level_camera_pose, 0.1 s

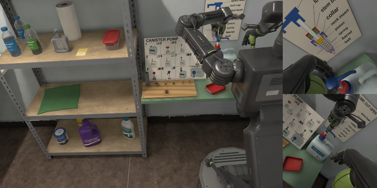R 514 663 1095, 0 100 0, -4 0 100, 96, tips 15 -12 123, 21 106 124, 4 106 125, -13 107 122, -28 104 102. L 443 734 1383, -2 100 2, -4 2 -100, 24, tips 16 -26 124, 23 -65 126, 5 -65 125, -10 -43 56, -22 -41 51. Base. Camera 1742, -6 65 76, 100 9 0
R629666524500600500496500600096t500500500i500500500m500500500r500500500l500500500 L611683596498600502496502400024t500500500i500500500m500500500r500500500l500500500 B500500500

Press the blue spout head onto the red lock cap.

L610687596498600501497501400009t503467488i498516495m501517493r500501500l501501501
